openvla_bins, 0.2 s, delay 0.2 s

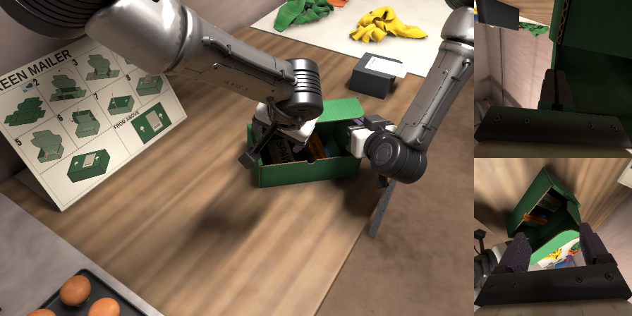R 80 -50 720, -2 26 97, -88 -47 10, 73. L 269 -71 870, -17 -44 88, -98 14 -11, 2. Base. Camera 1476, -1 -73 -69

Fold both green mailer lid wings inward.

134 113 138 93 151 153 233 128 128 128 128 128 128 0 128 128 128
